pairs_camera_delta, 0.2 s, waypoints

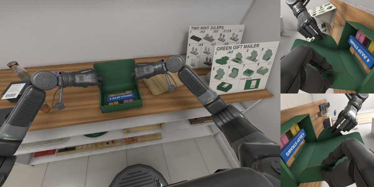R -20 -86 621, -38 5 92, -91 15 -39, 0, tips 16 35 123, 23 46 124, 6 47 123, -10 41 57, -22 42 51. L -215 -56 594, 12 -4 99, -98 15 12, 0, tips 16 -35 122, 23 -47 124, 5 -47 123, -10 -41 57, -21 -40 52. Base. Head -12 48. Camera 1385, 1 -64 -77

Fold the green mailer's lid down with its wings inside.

R: position x=+3 y=+25 z=+4 rotation rx=+9.5 ry=-1.4 rz=+1.3 thumb thumb_x=+4 thumb_y=+33 thumb_z=-17 index index_x=-6 index_y=-18 index_z=-10 middle middle_x=-2 middle_y=-13 middle_z=-7 ring ring_x=-1 ring_y=+0 ring_z=+0 little little_x=+1 little_y=-1 little_z=+0 | L: position x=+4 y=+25 z=+3 rotation rx=+9.2 ry=-1.5 rz=+1.4 thumb thumb_x=+3 thumb_y=-31 thumb_z=-15 index index_x=-5 index_y=+16 index_z=-9 middle middle_x=+0 middle_y=+12 middle_z=-8 ring ring_x=-1 ring_y=+0 ring_z=-1 little little_x=+0 little_y=-1 little_z=-1 | base forward=+0 left=+0 turn_left=+0.0
